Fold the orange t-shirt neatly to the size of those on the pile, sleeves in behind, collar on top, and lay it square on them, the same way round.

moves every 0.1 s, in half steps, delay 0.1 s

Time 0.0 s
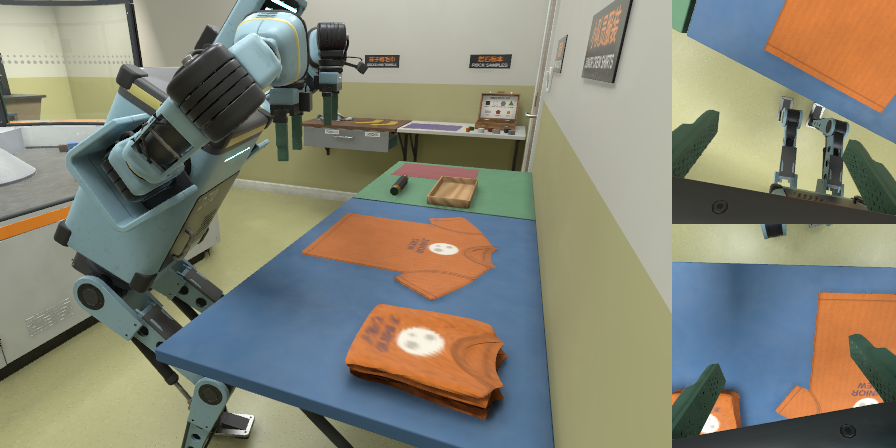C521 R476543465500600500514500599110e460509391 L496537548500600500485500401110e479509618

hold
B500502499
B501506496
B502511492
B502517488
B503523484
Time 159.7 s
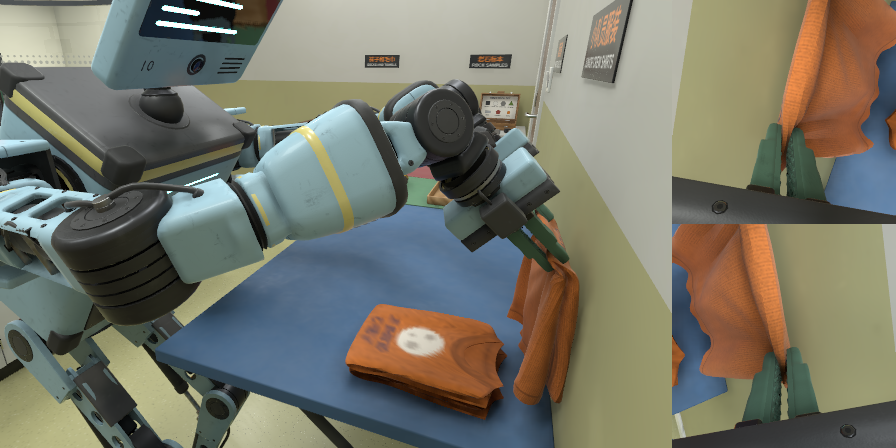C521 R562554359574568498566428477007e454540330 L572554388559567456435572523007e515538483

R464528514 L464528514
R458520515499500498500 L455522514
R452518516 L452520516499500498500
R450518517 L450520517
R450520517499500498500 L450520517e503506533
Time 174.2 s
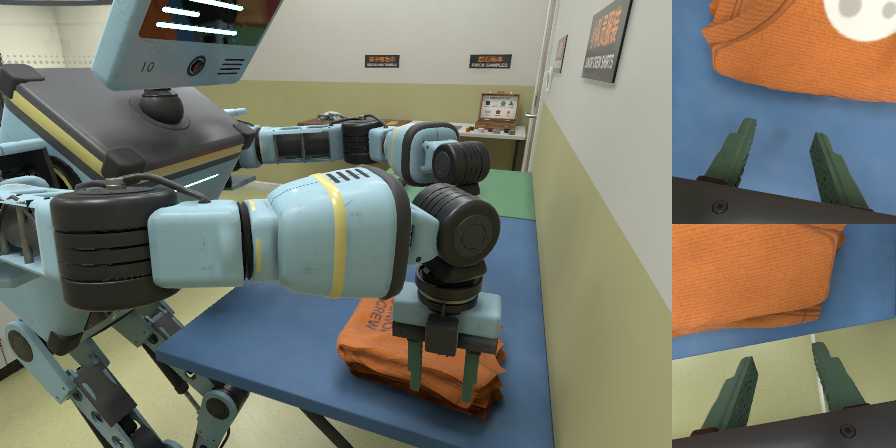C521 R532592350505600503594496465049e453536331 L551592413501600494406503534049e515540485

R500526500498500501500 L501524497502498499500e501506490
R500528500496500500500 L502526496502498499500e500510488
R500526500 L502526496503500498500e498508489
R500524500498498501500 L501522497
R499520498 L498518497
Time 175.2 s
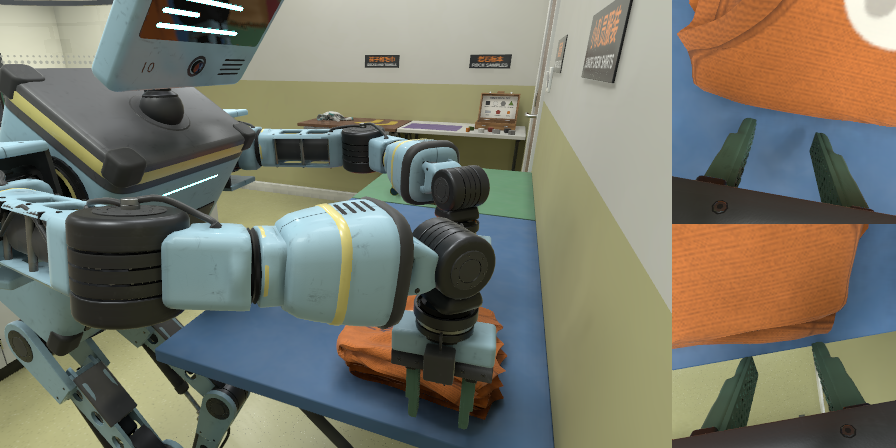C521 R532601349504600501594496466049e454540331 L551601411503600497406504534049e515543482

hold
R501500502
R502500503 L501500497
R501500506 L499500494
R502500508 L495500491
R503500510 L495500491502500499500
R505500509 L497500490
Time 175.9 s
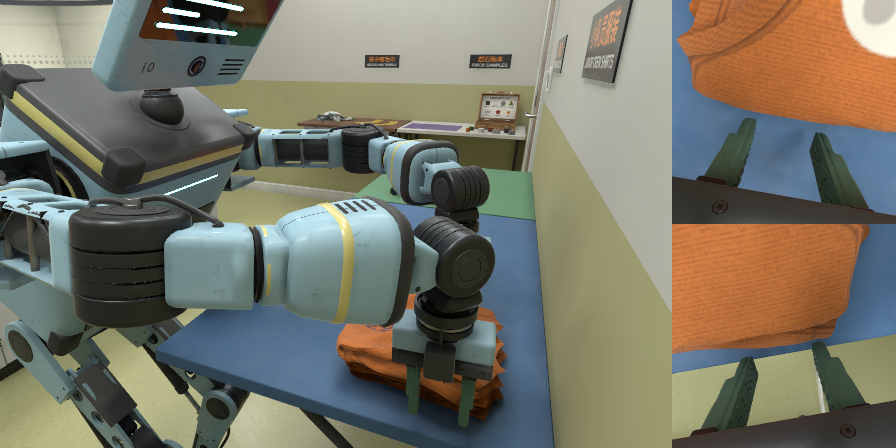C521 R532601351504600501594496466049e455540332 L550601410503600497406504534049e515543481

R505500509 L496500489
R503500510 L496500489
R503500510498500501500 L496500489
R503500510 L496500489
R503500510 L496500489
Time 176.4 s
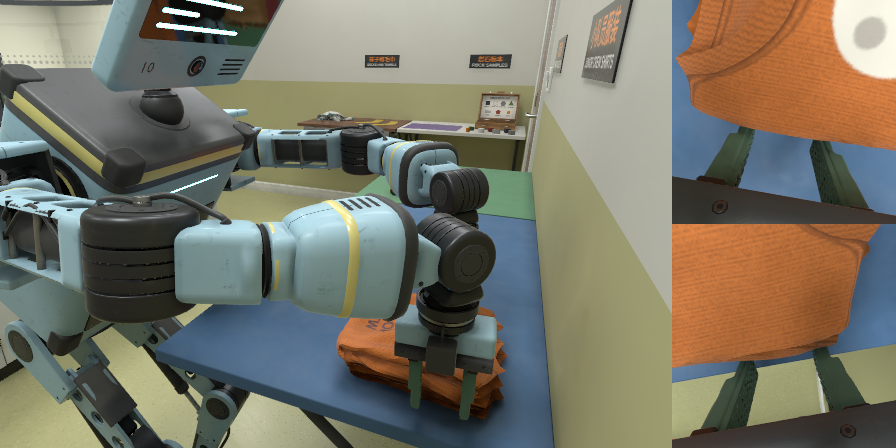C521 R533601353504600500594497466049e457541334 L549601407503600497406504534049e514544478

R505498509 L497500490
R505498509 L497500490
R502500508 L496500493
R501500506 L496500493
R502500503
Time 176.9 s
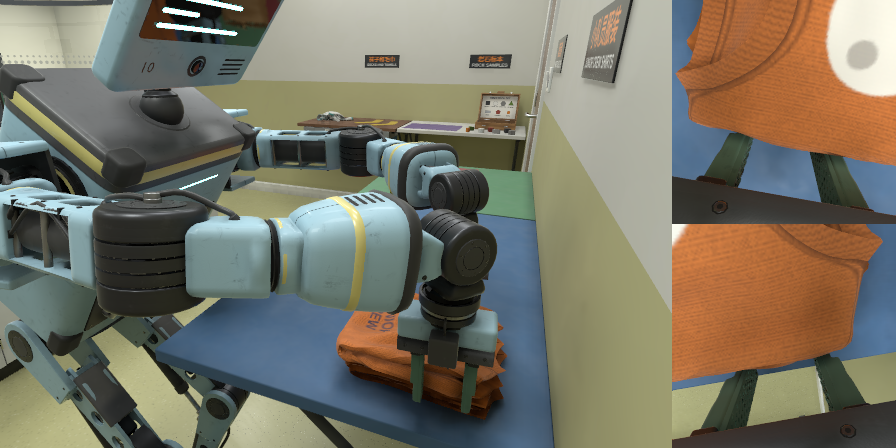C521 R534601356504600500594497466049e458540336 L549601405503600497406504534049e513544476

R502500503 L498500497
hold
hold
R496500493501500497500 L502498508499502503500
R492496482 L504496519
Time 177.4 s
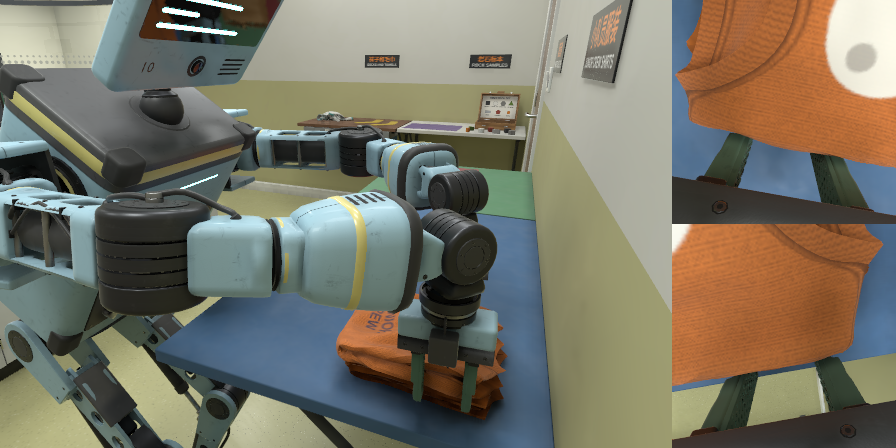C521 R533601355504600500594496466049e457540335 L549601406502600497406503534049e514544476

R487488477 L506490527498502501500
R485478481500496500506 L504478528500502500506
R482458489500488500500 L503456526
R482438497500482500508 L499438519500500500506e500460521
R482430501500478500500 L497432515
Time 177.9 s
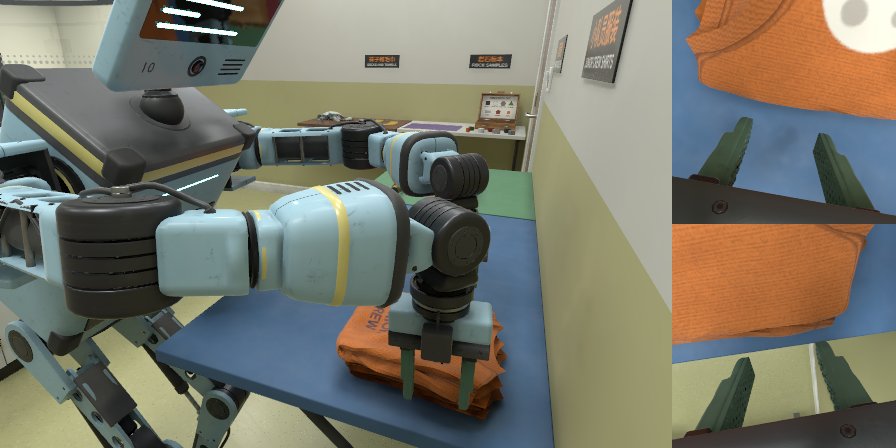C521 R529590351505600500597495475061e453536330 L549590412502600497406503535061e515539483

R480434502501476502504 L496436514500500500504
R481444504499474503500 L495446512
R482450506498474501505 L494450510500500500505
R481450511500474500500 L495454512
R480452514501474502505 L495456512500500500505
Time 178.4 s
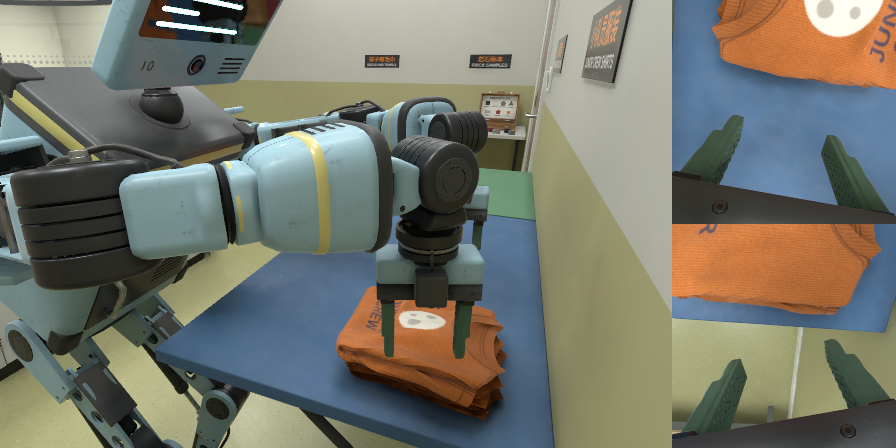C521 R524577353504600501600496497070e449528327 L548577415503600497406503535070e514532486

R482454517498474501500 L494458510
R481456520498474501505 L494458510501500502505
R481454523498472501500 L493458511
R481456527501470502504e494472506 L493460511500500500504e495474507
R481458532501470502500 L493462511
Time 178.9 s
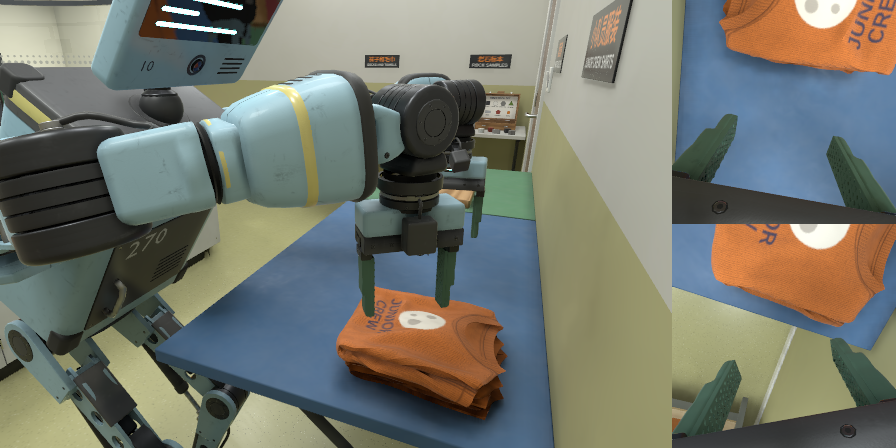C521 R519564358504600501597496523084e447522328 L546566418502600497407503535084e513526488

R481460532499470503505 L493462511500500500505
R483462535498470501500 L492466509
R483464538498470501505 L492468509500502500505
R480466542501468502500 L489470509
R479466544501466502505 L489472509502502499505
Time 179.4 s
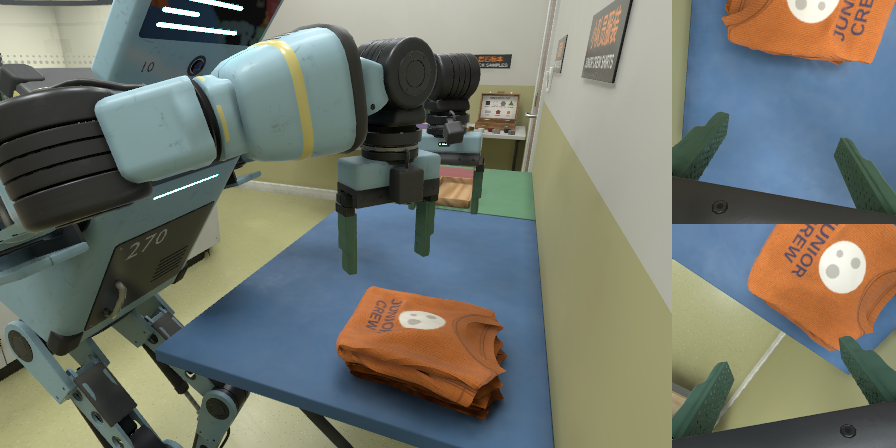C521 R514554368502600501587497550094e447517330 L544556421503600497407503536094e512521490

R481470548499466503500 L490476506
R482472549498464501505 L490478506501500502505
R482476552498464501500 L490480506501500502500
R480476553499464503504 L488484507502502499504
R482482552499466503500 L487488505
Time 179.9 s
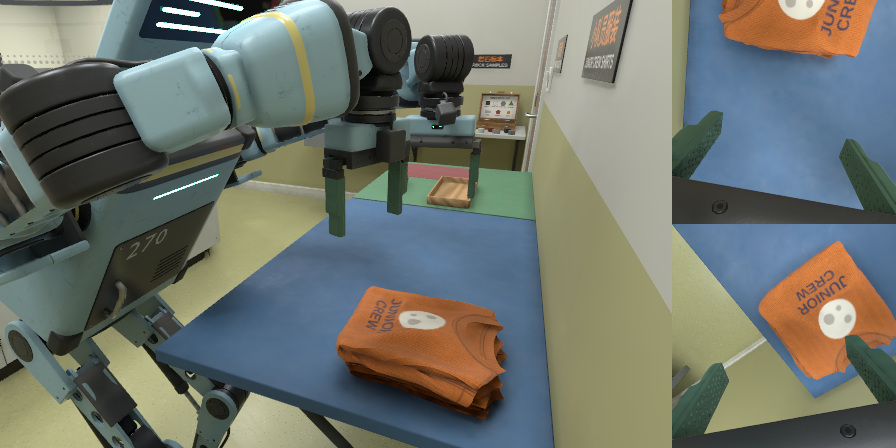C521 R508546383501600500563499578108e449513336 L541550422503600499407503538108e512519491

R485486546501470502500 L490492503
R490492536501478502500 L494494501
R493494525500486500500 L496498500
R496496514500492500500
L498500501
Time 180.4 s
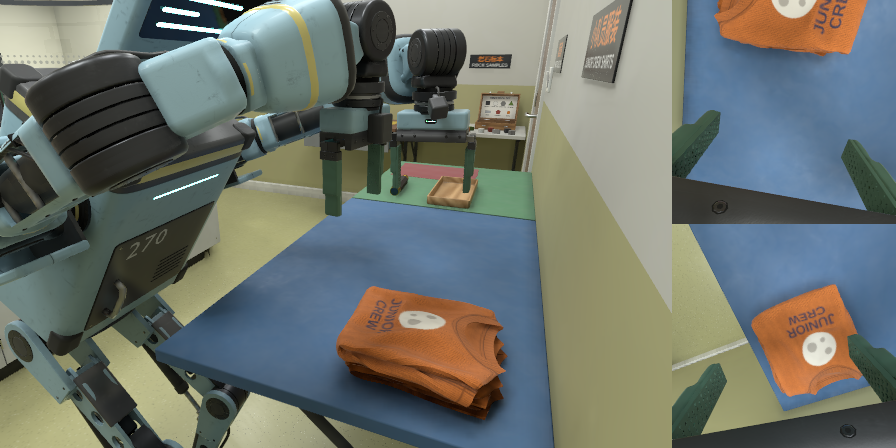C521 R506544390500600500550500587108e451512340 L539549423503600499407503538108e511518492

hold
hold
hold
hold
hold
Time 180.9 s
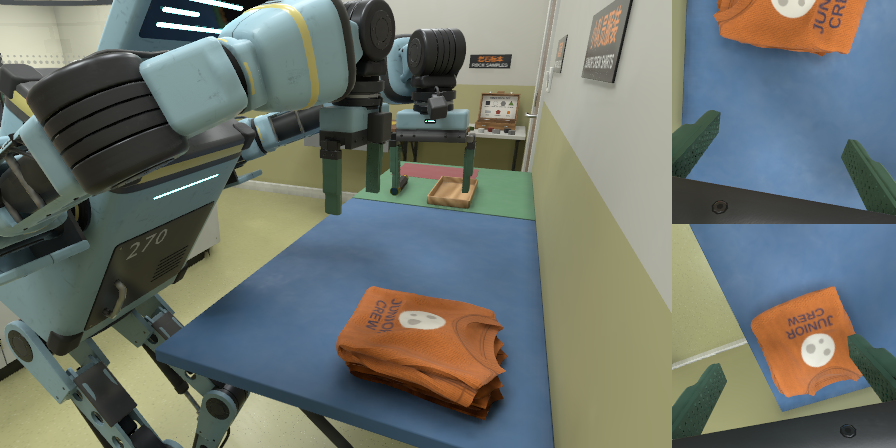C521 R506544390500600500550500587108e451512340 L539549423503600499407503538108e511518493

hold
hold
hold
hold
hold
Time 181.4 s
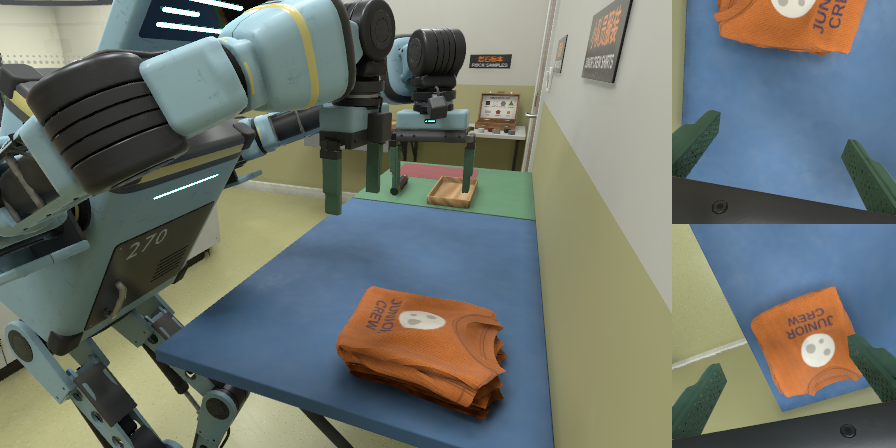C521 R506544390500600500550500586108e451512340 L539549423503600499407503538108e511518493

done
